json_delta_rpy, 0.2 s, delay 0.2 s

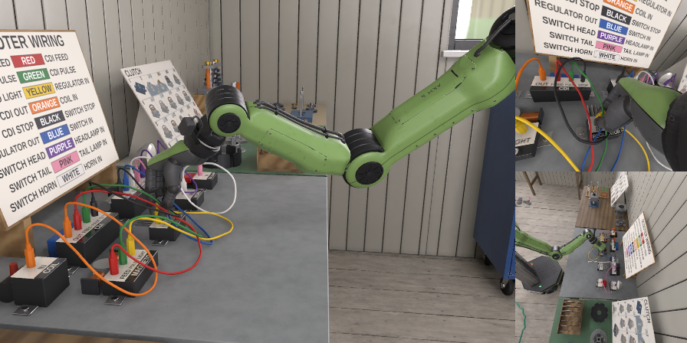R 636 -453 50, 25 9 -96, 37 -93 1, 0, tips 15 37 124, 16 57 126, 7 44 63, -10 43 56. Base. Camera 882 338 358, -47 -84 -28, -87 49 0

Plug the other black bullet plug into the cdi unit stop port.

{"arm": {"position": {"x": 0.0, "y": -0.1, "z": 0.5}, "thumb": {"thumb_x": -3.4, "thumb_y": -29.5, "thumb_z": 13.0}, "index": {"index_x": -5.1, "index_y": 27.3, "index_z": 13.9}, "middle": {"middle_x": 0.1, "middle_y": 0.0, "middle_z": 6.6}, "ring": {"ring_x": 0.0, "ring_y": -1.2, "ring_z": 6.9}}}
